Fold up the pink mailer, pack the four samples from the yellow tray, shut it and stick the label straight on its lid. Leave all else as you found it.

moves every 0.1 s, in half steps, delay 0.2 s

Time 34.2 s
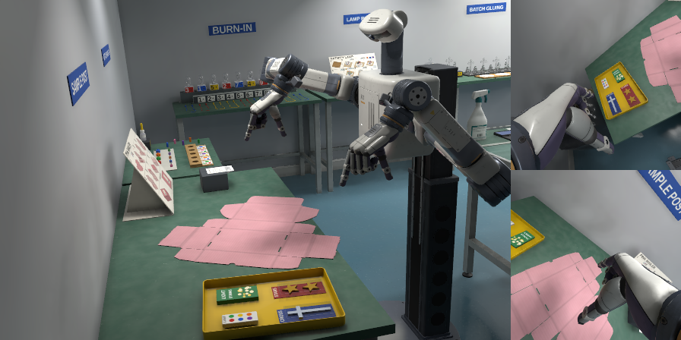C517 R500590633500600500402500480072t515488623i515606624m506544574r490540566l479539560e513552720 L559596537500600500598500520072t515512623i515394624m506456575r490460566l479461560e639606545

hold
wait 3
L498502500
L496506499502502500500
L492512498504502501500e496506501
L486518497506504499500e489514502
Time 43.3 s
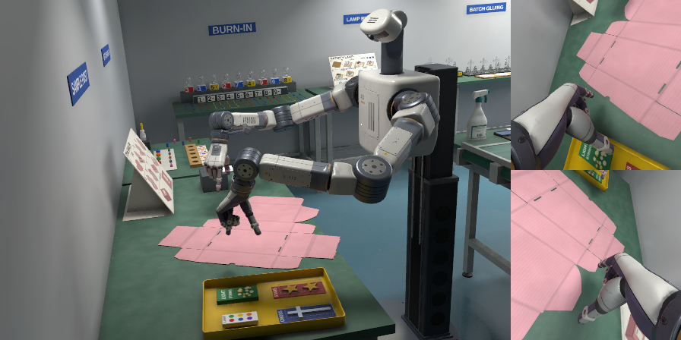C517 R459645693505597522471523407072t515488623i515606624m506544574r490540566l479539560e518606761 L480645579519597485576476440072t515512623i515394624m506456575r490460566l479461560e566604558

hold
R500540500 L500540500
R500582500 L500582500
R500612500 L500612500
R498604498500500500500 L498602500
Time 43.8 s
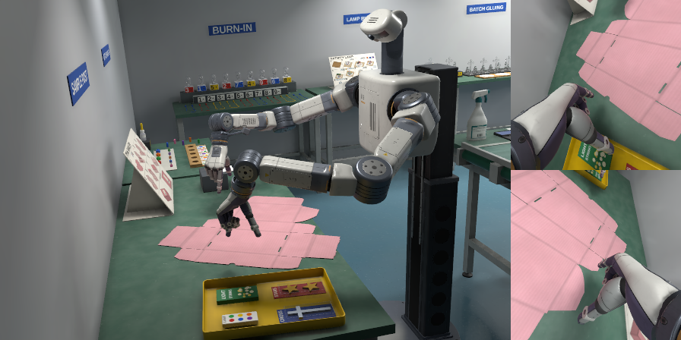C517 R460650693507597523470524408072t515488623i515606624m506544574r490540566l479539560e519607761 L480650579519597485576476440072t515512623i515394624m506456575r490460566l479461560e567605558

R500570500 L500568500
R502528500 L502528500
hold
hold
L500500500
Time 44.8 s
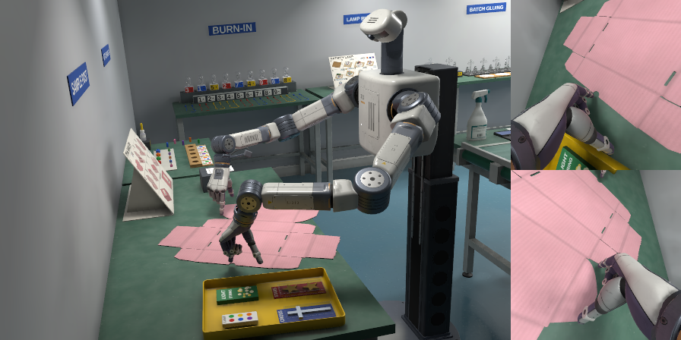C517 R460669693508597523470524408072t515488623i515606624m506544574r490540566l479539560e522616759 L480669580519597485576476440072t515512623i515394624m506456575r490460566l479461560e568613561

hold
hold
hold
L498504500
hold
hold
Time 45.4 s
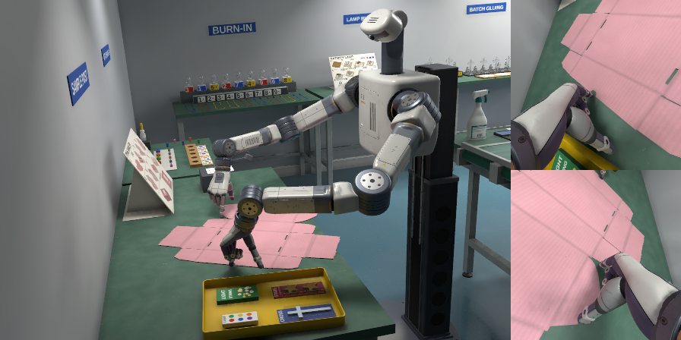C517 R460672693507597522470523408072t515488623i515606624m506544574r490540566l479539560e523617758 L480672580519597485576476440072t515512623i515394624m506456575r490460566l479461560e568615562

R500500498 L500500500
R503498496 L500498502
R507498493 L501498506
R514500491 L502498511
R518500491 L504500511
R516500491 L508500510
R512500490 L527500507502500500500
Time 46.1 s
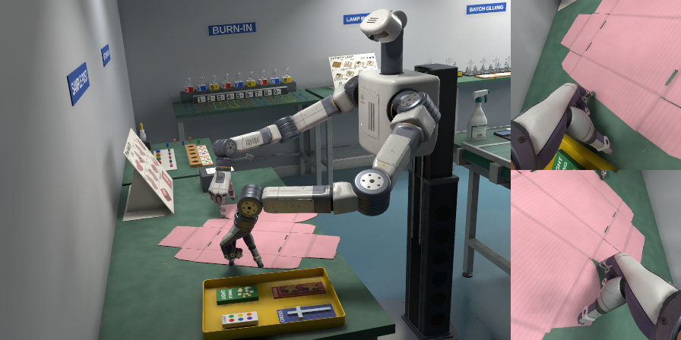C517 R461672692507597523470524408072t515488623i515606624m506544574r490540566l479539560e523617759 L480672581519597485576476440072t515512623i515394624m506456575r490460566l479461560e568615562

R507502487 L548500506e544498466
R505500485i501502499e495496495 L569500502
R504500482 L579500504
R502500480i501505499 L587500505
R501502476i501505499 L592500508i502498499
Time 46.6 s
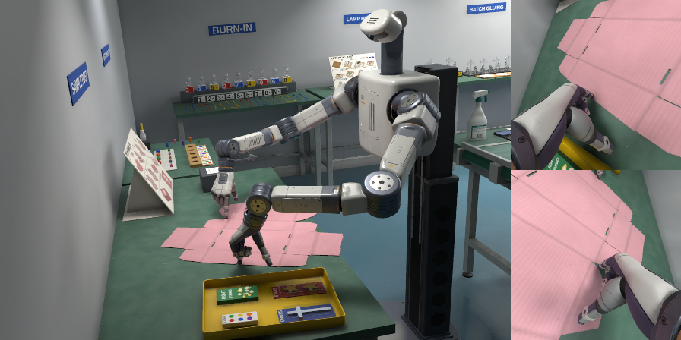C517 R464672690507597523469524408071t515488623i514602625m506544574r490540566l479539560e523618759 L488672582519597485576476440072t515512623i514396624m506456575r490460566l479461560e575615557

R502502472i501506498 L596500511
R500500467 L597500515i502496499
R501500464 L598502520500500498500
R500500459i502506498 L599500526i502496499
R500500457i502506498 L596500529
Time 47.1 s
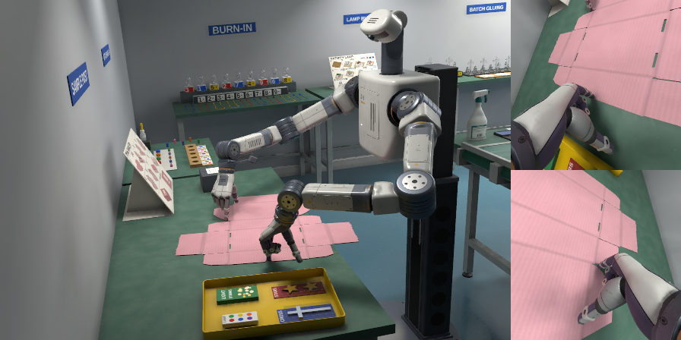C517 R464672684508597523469524408071t515488623i515604624m506544574r490540566l479539560e522618755 L510671584518597485576476440071t515512623i515396624m506456575r490460566l479461560e594612547

R501500455 L589500532i501495498
R501500455i502505498 L583500535
R503500456 L574500535i500493497
R502500458i502502499 L564500535
R504500462i502501500 L553500531i500492497
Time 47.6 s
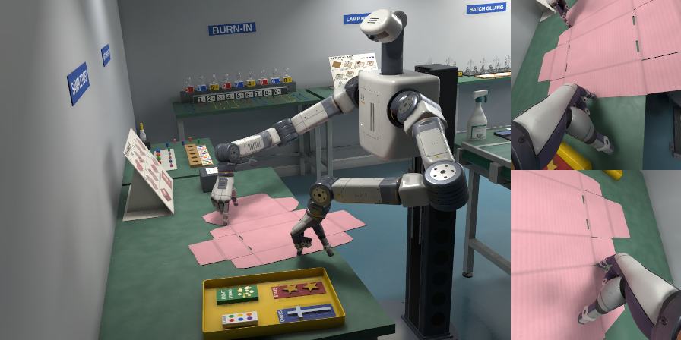C517 R464672675508597523469524408073t515488623i515607623m506544574r490540566l479539560e520618747 L533672591519597485576476440071t515512623i516397625m506456575r490460566l479461560e610605541

R501500474i502499501 L533500521
R498500487i502497501 L513498507i500492497
R491492494i502497501 L503492496i500493497
R483480494i501497501 L502480490
R477458491i501497501 L505458487
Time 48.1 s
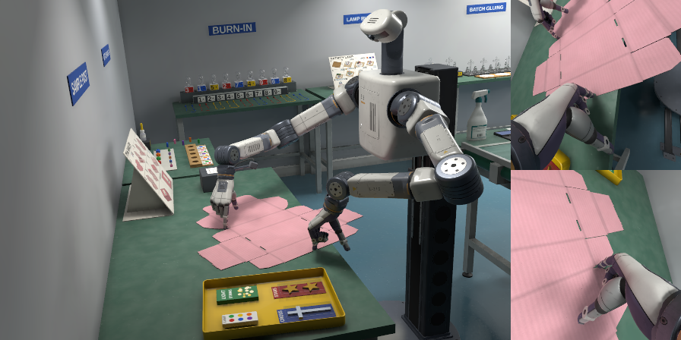C517 R465671668508597523469524408071t515488623i515604624m506544574r490540566l479539560e519618742 L544671597519597485576476440072t515512623i516394624m506456575r490460566l479461560e616601540

R477444493i499502500 L507444485i500501500
R485452495i499504499 L506454489i500503501
Ri499504499
hold
R498502500
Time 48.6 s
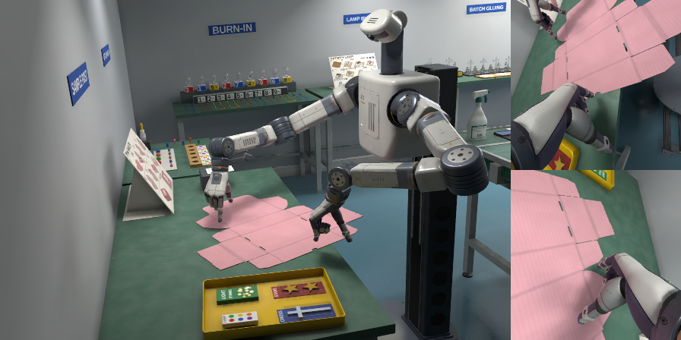C517 R460662666507597523470524408071t515488623i516604624m506544574r490540566l479539560e516613738 L545662595519597485576476440072t515512623i516395624m506456575r490460566l479461560e619595538

hold
R516498511 L479498512
R545494531500496500500 L444494536
R569492551500494500500e521512586 L411492556e403582527
R576492558500494500500 L398490563
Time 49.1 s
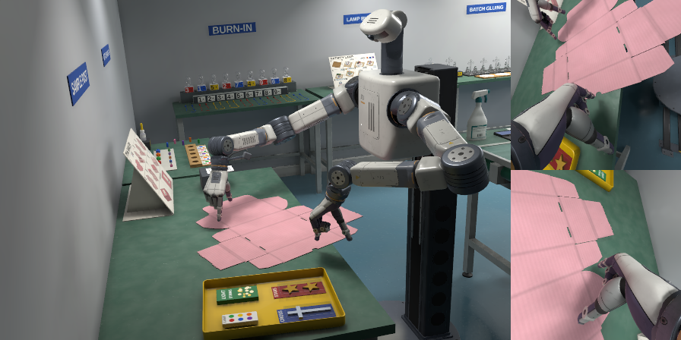C517 R461662666507597523470524408072t515488623i516605624m506544574r490540566l479539560e516613739 L545662595519597485576476440071t515512623i516397625m506456575r490460566l479461560e618596539

R580492559500494498500 L398490563
R582492557500494498500 L400490562
R583490555500494498500 L400490562
R580490557500494498500 L400490562
R578490557500494498500 L400490563
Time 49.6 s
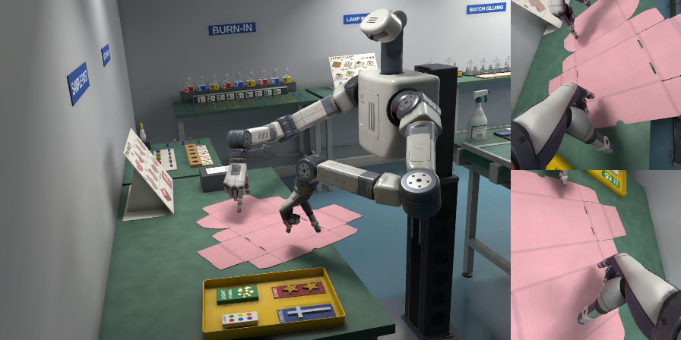C517 R479660679506597523474524406072t515488623i516605624m506544574r490540566l479539560e523616760 L522660609519597485576476440071t515512623i516397625m506456575r490460566l479461560e592613548

R578490557500494500500 L400490563
R581492555500494500500 L400490563
R580490557500494498500 L400490562
R580490557500492498500 L400490562
R578490557500492498500 L400490562
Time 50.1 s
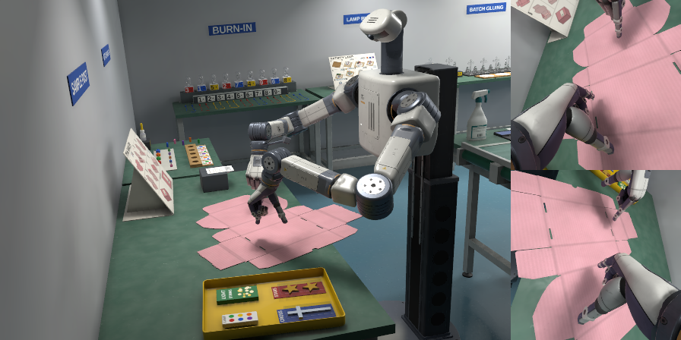C517 R498658693504597524479524405072t515488623i516605624m506544574r490540566l479539560e532615778 L497657624520597485576475440071t515512623i516397625m506456575r490460566l479461560e568618565

R581498555500494498500 L400494562
R579508555500494498500 L400500562
R564532546 L416526552
R537562528 L444564536
R516568511 L470576516
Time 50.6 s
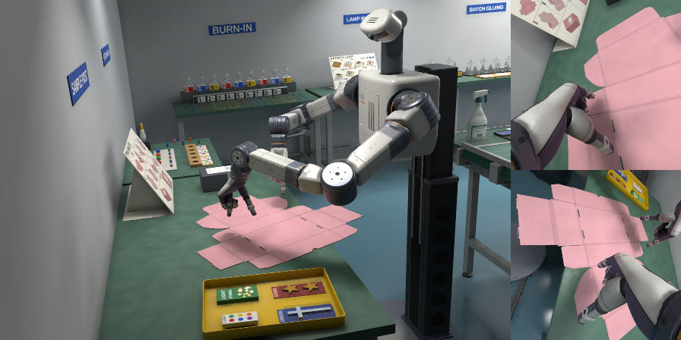C517 R517657706504597524484524404072t515488623i516605624m506544574r490540566l479539560e545610794 L473656639520597485576475440071t515512623i516397625m506456575r490460566l479461560e548615586

R504542501500498500500 L487550504
R500512498
hold
hold
R496518497e496502497 L504518501
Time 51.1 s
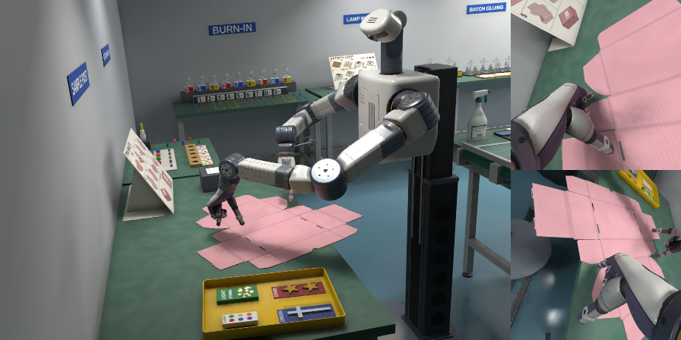C517 R522667710503597524486524404072t515488623i516605624m506544574r490540566l479539560e551611798 L465667644519597485576475440071t515512623i516397625m506456575r490460566l479461560e544616596

R493534495 L508534502
R490532490 L514534503
R489514485 L517516506
R487502485 L517502506
R484500489 L518500502
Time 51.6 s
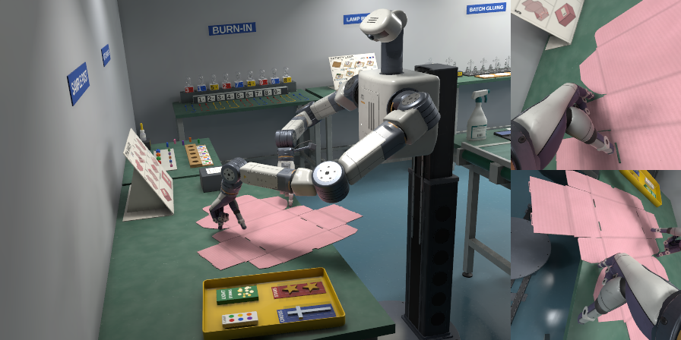C517 R521671709503597524486524404072t515488623i516605624m506544574r490540566l479539560e550612797 L467671644519597485576476440071t515512623i516397625m506456575r490460566l479461560e546619596

R469500500 L514500480e509500473
R449500510i499502499 L513502458
R431500517 L511500435i499498499
R417500516 L512502429i499498499
R409502508 L511502427i499497499
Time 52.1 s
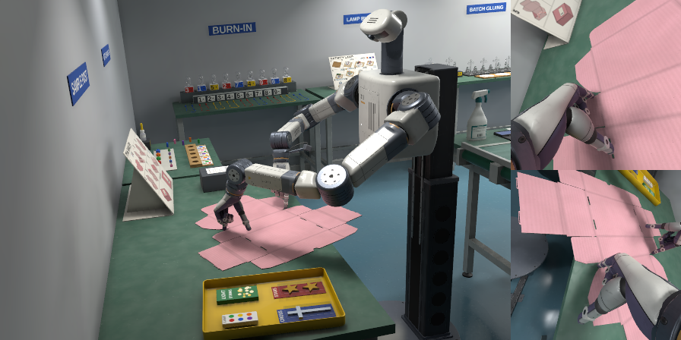C517 R515672708503597524486524404072t515488623i516605624m506544574r490540566l479539560e547614794 L470671642519597485576476440071t515512623i516396624m506456575r490460566l479461560e548620591

R400502500i498503499 L511502427
R398502490i498504498 L510502429i500497499
R397500483i498505498 L512502431
R397500475 L511502437
R398500471 L509502443i501500500
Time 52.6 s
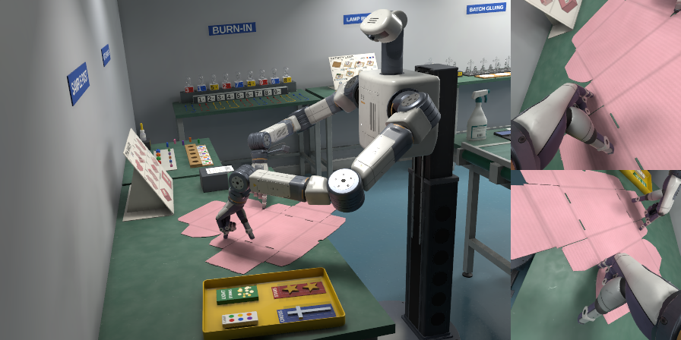C517 R494672709504597524487524404071t515488623i516604624m506544574r490540566l479539560e540615787 L473671625519597485576476440073t515512623i515393623m506456575r490460566l479461560e555620580

R403500466 L508502451i501501500
R405500465 L507502455
R414500462i500501500e450488423 L506502460i501500500
R420500463 L505502464
R427500465 L504502470i500497499
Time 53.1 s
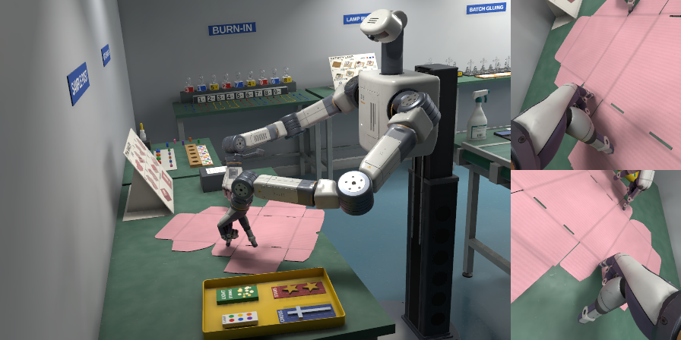C517 R470672702504597524486524404073t515488623i514607623m506544574r490540566l479539560e527617770 L476671611519597485576476440071t515512623i515396624m506456575r490460566l479461560e560619573

R441502468 L503502476i500497499
R464502478 L501502486
R483500493 L500500492
R492492509 L498494489
R490480518 L498482481
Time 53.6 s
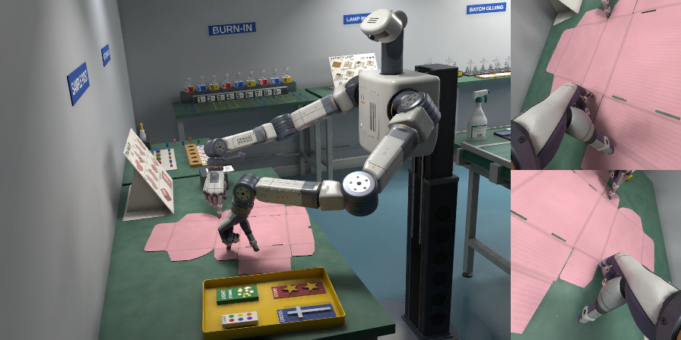C517 R454672695504597524487524404072t515488623i516604624m506544574r490540566l479539560e519614753 L477671605519597485576476440073t515512623i516393623m506456575r490460566l479461560e562619570

R489458522 L497458475i500501500
R489444522i501499501 L499440475e498468479
R493454515 L499452484
hold
hold
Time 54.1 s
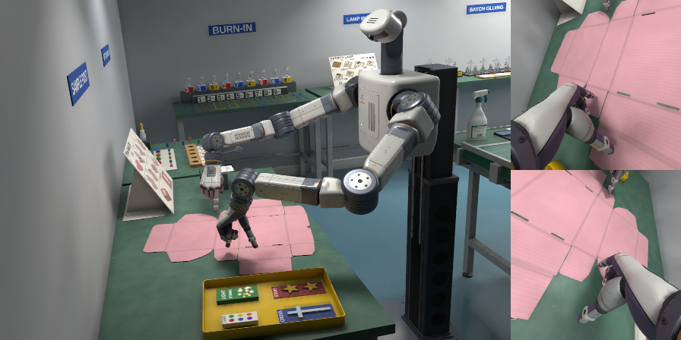C517 R452665698503597524486524404073t515488623i515608623m506544574r490540566l479539560e518611755 L476665600519597485576476440071t515512623i516397625m506456575r490460566l479461560e562615568

hold
L500500500
R504508501 L485502501
R505524503 L459510500
R505530503500502500500 L437520500
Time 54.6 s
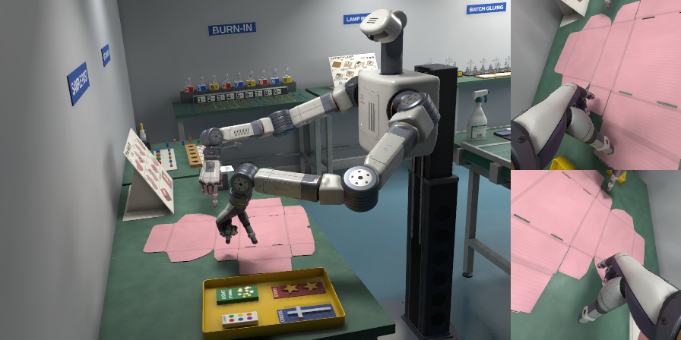C517 R451662699503597524486524404072t515488623i516604624m506544574r490540566l479539560e518609755 L476662600519597485576476440070t515512623i516398625m506456575r490460566l479461560e562614567

R501522504 L425524497
R500516500 L441530500
R502530498 L467538502
R504536493 L495538505
R505526485 L504526511
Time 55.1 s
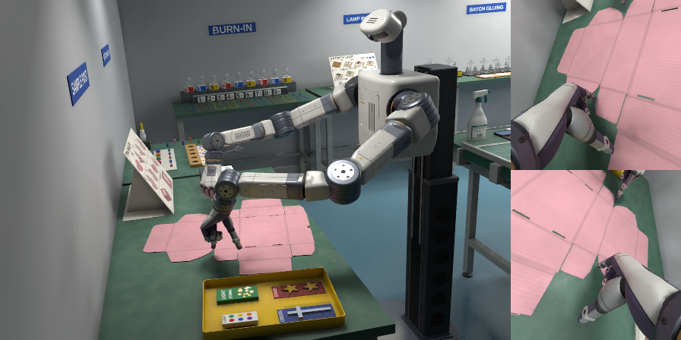C517 R452667699503597524485524404072t515488623i516604624m506544574r490540566l479539560e519612756 L463666600520597486576476440070t515512623i516398625m506456575r490460566l479461560e551612578

R504508480 L504510519
R506502481 L504502519
R505502487i500502499 L509500516
L514500511i500495498
R501502496i500504499 L521502506i500494498
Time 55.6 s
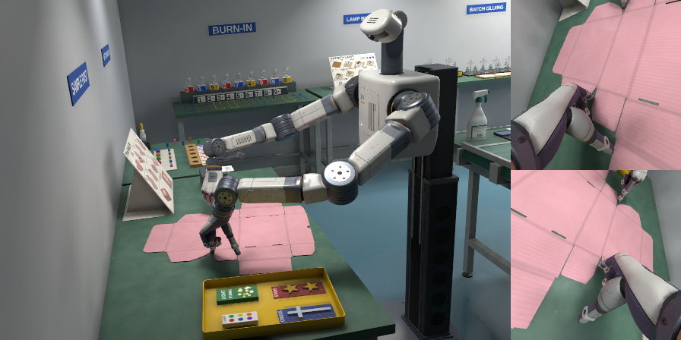C517 R453672696503597524485524404071t515488623i515604624m506544574r490540566l479539560e519614753 L463672602519597485576476440070t515512623i516398625m506456575r490460566l479461560e550614581

L530500504
R502502500i500506498 L534502503i501495498
R502502500i500505498 L536502505
R502502500i500505498 L534502505i501500500
R502502498 L534502503
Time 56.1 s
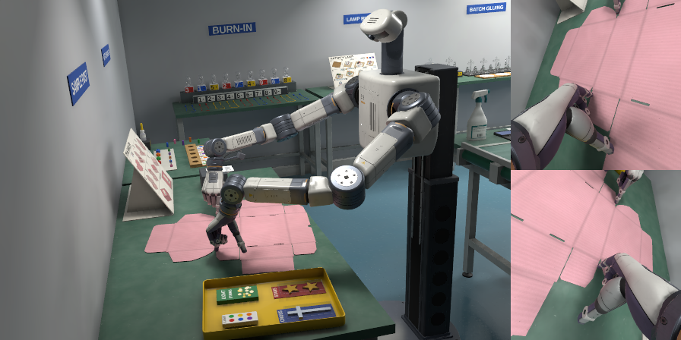C517 R454672695503597524485524404071t515488623i515604624m506544574r490540566l479539560e519614753 L468671604519597485576476440073t515512623i515392623m506456575r490460566l479461560e555616576

L532502502i501500500
R502500498i501505498 L526502503
L516502503
hold
R499496506i502505498 L501498494
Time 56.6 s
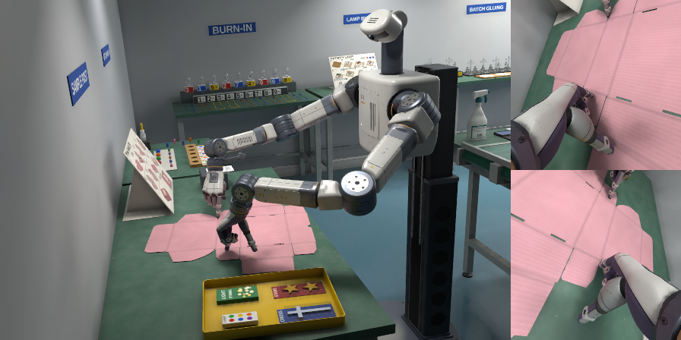C517 R454672695503597524485524404072t515488623i514605624m506544574r490540566l479539560e519614754 L476671605518597485576476440072t515512623i515394624m506456575r490460566l479461560e561619571

R495486513 L501488486
R492470521 L500472478
R489454522i500502499 L499452475i500498499e500472482
R490454518i499500500 L498452479i500498499
R494472511 L498472487
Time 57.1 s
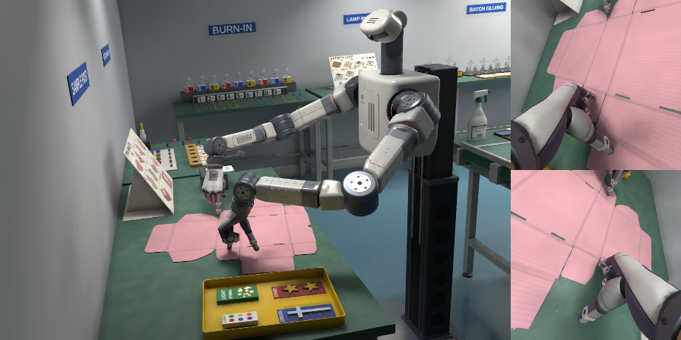C517 R454669697503597524485524404072t515488623i516606624m506544574r490540566l479539560e519613755 L477669603519597485576476440071t515512623i516396624m506456575r490460566l479461560e562618569

hold
hold
hold
R502510498500498500500 L512504472
R505520497 L524510444
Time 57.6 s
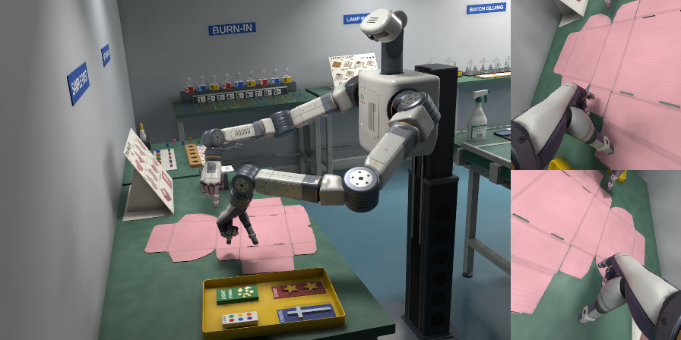C517 R452663700503597524485524404072t515488623i515606624m506544574r490540566l479539560e519611757 L477663600519597485576476440070t515512623i516398625m506456575r490460566l479461560e562614567

R505520497 L532516421
R501512496 L531520427
R500522498 L520530451
R500536498 L510540482
R503534495 L504534503
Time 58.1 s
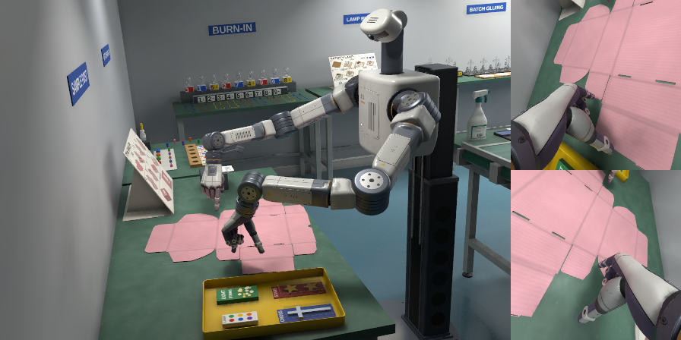C517 R453666699503597524486524404072t515488623i515606624m506544574r490540566l479539560e519612756 L482666588519597485576476440070t515512623i516398625m506456575r490460566l479461560e569615561

R503518486 L505520507
R506504481 L507506507
R506500481 L511502508
R505500487 L515502509i500495498
L518502510
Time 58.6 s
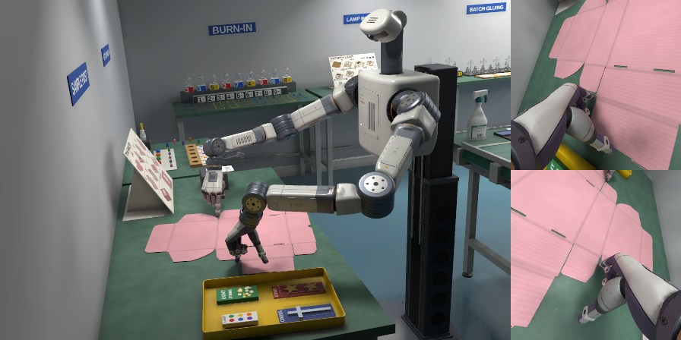C517 R453672697503597524486524404072t515488623i515606624m506544574r490540566l479539560e519614754 L483672587519597485576476440070t515512623i515398625m506456575r490460566l479461560e571617561

L524502511i500494498
L531500510i501494498
L535502511i501495498
L536500513i502497499
L534500513
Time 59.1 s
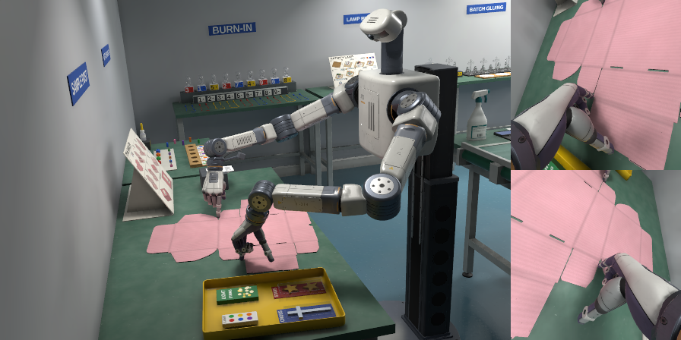C517 R454672695503597524486524404072t515488623i515605624m506544574r490540566l479539560e519614753 L488672589519597485576476440072t515512623i514394623m506456575r490460566l479461560e575618559

L534500513
R502502498i501502499 L530500512i503497499
L526500511
Ri501503499 L521500508
Re497494504 L515502507
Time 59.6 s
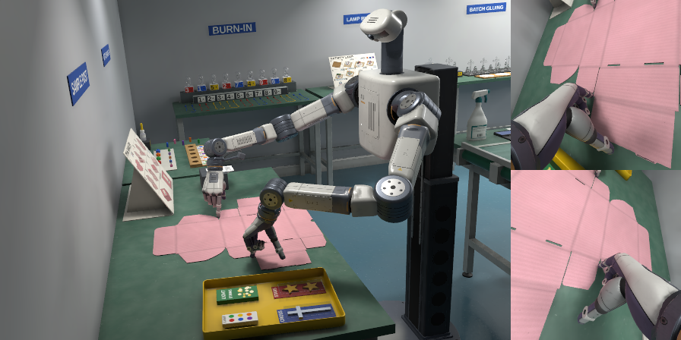C517 R454672695503597524486524404072t515488623i515604624m506544574r490540566l479539560e519614753 L497672592519597485576476440072t515512623i515394623m506456575r490460566l479461560e581618555

Ri501505498 L509502504e505494493
Ri501505498
L500500500
hold
Ri501506498 Li501496498
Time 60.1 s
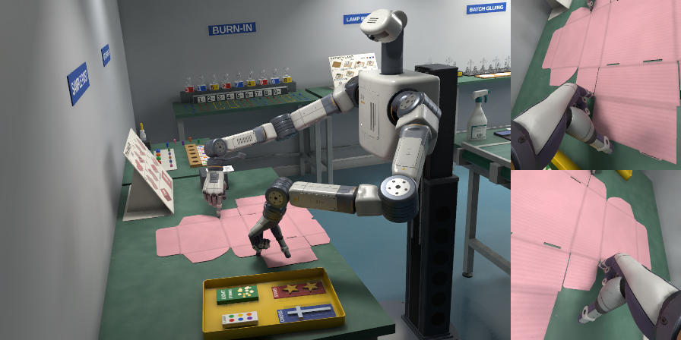C517 R454672695503597524486524404071t515488623i515604624m506544574r490540566l479539560e519614754 L500672593519597485576476440072t515512623i516395624m506456575r490460566l479461560e583617554

L500500500500500500500
Ri501506498 Li500496498
R500494498t500511501i500490501 L500496500t500489502i499511501
R500484498 L500484500t500488501i499512501
R500466500t500513500i500486500 L500468500t500487501i500512501
R500450502t500510496i500486490 L500450500t500491497i500511490
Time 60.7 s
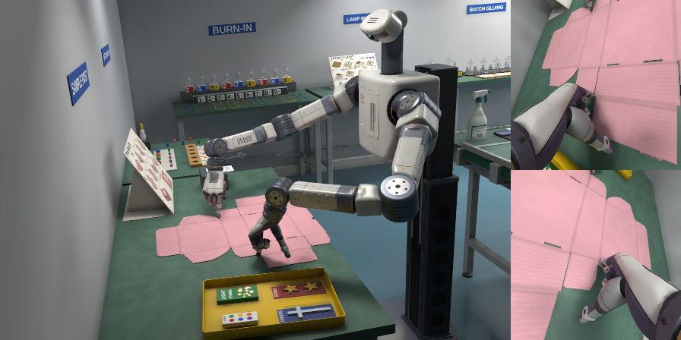C517 R454672695503597524486524404068t515491624i515604624m506544574r490540566l479539560e519614754 L500672593519597485576476440068t515510624i515397625m506456575r490460566l479461560e583617554

R502454502498498500500t500512489i500486484 L496454501502504500500t500490491i500512486
R505476503494494499500t501512484i501489485 L491474504505510503500t501488483i501511484
R507496504490492498500t501510486i501490492 L486496507509516506500t500491486i501510491
R507504505488490500500t501512493i501490498 L484504509511518506500t500489491i501510496
R507504504488490500500t500510498i501489500 L484504509511520506500t501490496i502510499
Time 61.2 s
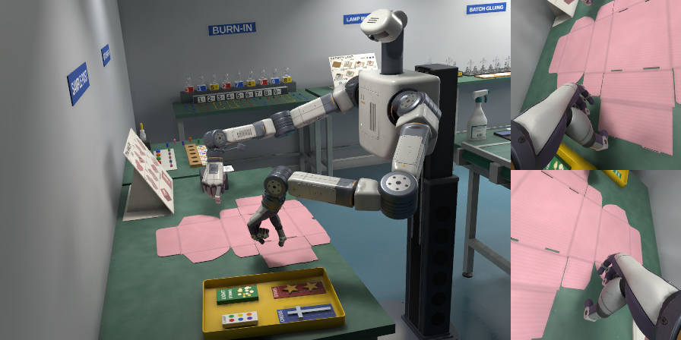C517 R455663695503597523487523403034t516512614i516579610m506544574r490540566l479539560e519611756 L499663593518597486575478438035t516489616i516421612m506456575r490460566l479461560e582614553

R507506505488490500500t501511499i501495500 L484504509509520506500t502491499i501505500
R507506504488490500500t500505500i500499500 L484504509509518506500t501492499i500505500
R507506505488490500500t500500498i501495497m500500499r500501499l500500499 L484504509511518506500t499500499i500505498m500500499r500500499l500500499
R509506506488490500500t500498500i500497500m500500501r500501500 L484504509511518506500t499503500i500503500r500499500
R507504505488490500500t500501500m500500501 L484506509509520508500t500499500
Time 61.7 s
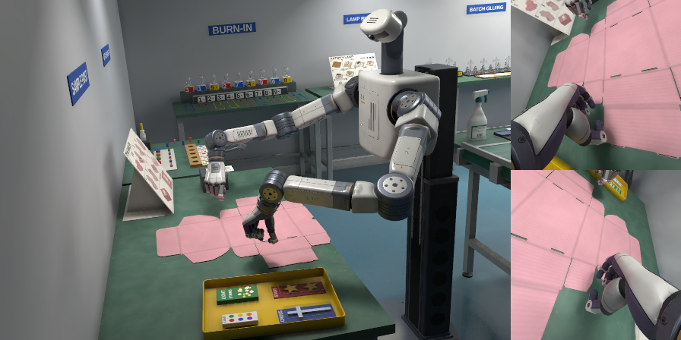C517 R456664696502599513496513401013t517528607i517567608m506544574r490540566l479539560e521613759 L495664596511599492565487425015t517474607i517433608m506456575r490460566l479461560e581616555

R507504504488490500500t501503500 L484506509509518508500m500500501
R507506504488490498500t501507498i501493497m500500499r500500499 L484504509511518506500t501496500l501500501
R509506504488490498500t500501500i500500499m501500500r500499500l500500501 L484504507511518506500t501494498i501506497m500500499r500500499l501500499
R507506505488490500500i500502500m500500501 L484504509511520506500t500498500i500500499m500500501r500501500l500500501
R507506505488490500500t500498501m500500501 L484506509509520506500i500499500m500500501
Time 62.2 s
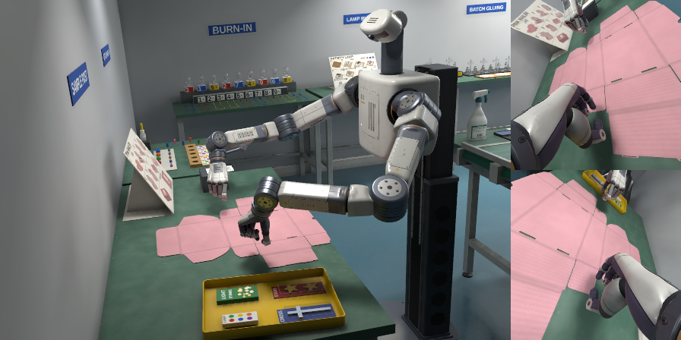C517 R458665697502600503504503400009t518530606i518563607m506544574r490541566l478539559e523616761 L491665598505600499553497415011t517472606i517435608m506457574r490459566l479461559e578618557

R507506505488490500500 L484506509509518506500t500502501m500500501l500500501
R507506504488490500500 L484506509509518506500
R507506504488490500500 L484506507511518506500
R507508504488492500500 L484506507511520506500
R507510504488492500500 L484508509509520506500
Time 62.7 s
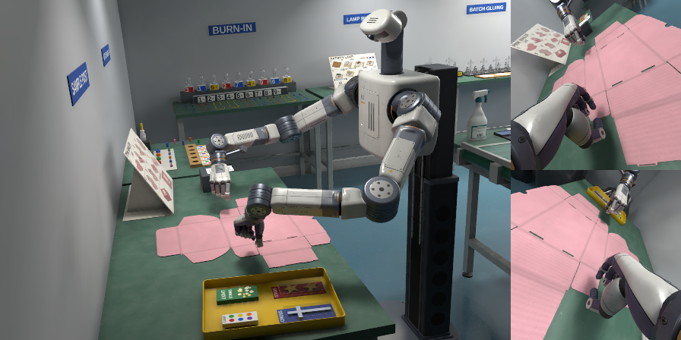C517 R460667698502600493513493401010t518529606i518565607m506544575r490540566l478539560e524618762 L487667601500600507538507408010t517471606i518436607m506457575r490460566l479461560e573620562

R507516504490492500500 L484514509509518506500
R505522503492492498500 L486524507507514505500
R505524503496494499500 L491524504505510505500
hold
L498504500
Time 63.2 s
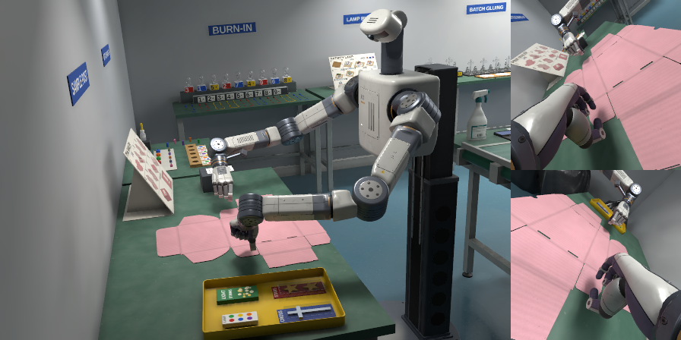C517 R462670698504599484520483403010t518529606i518565607m506544575r490540566l478539560e526621761 L483670603497599516522517404010t517471606i518436607m506457575r490460566l479461560e567622568

L500500500500500500500
hold
R498504500 L500504500
R500524500 L500522500
R502542500 L502542502
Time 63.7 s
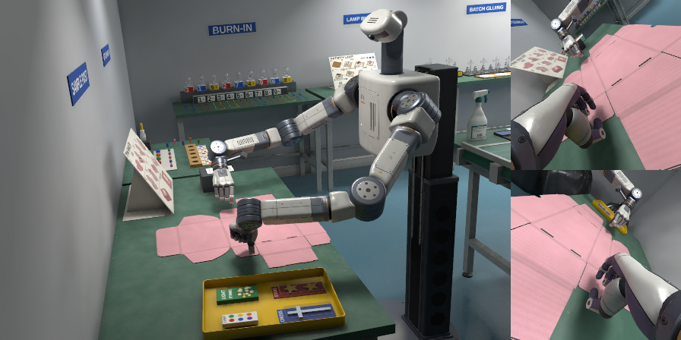C517 R462671698503599484521483404010t518529606i518565607m506544575r490540566l478539560e526621761 L483671603496598517521517404010t517471606i518436607m506457575r490460566l479461560e566622569

R504544501 L504544503
R500528498 L502530502
hold
R500506500 L500504502
hold
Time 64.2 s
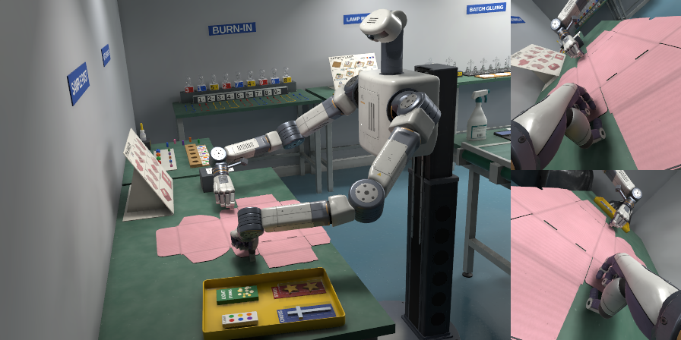C517 R463678698504599483521483404010t518529606i518565607m506544575r490540566l478539560e526623758 L483678604496598517521517404010t517471606i518436607m506457575r490460566l479461560e566625571

hold
R501504496 L499504504
R501504494 L499502506
R502504490 L498502510
R502504488t500499501 L496502511
R503504486 L495502513
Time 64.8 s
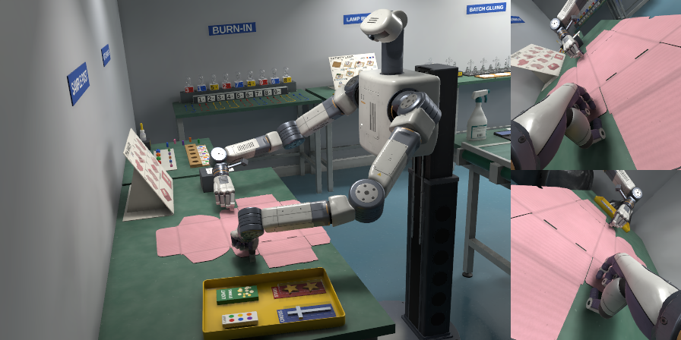C517 R463678698503599484521483404010t518530606i518565607m506544575r490540566l478539560e526623758 L483678604496599517521517404010t517471606i518436607m506457575r490460566l479461560e566625571

R502502488 L496500511t501500501
R502500488t500500501 L498498512
R502494488 L498494510t500498500
R504490489t500502500e497494505 L498488510
R504484489t500504499 L498482512t500496498
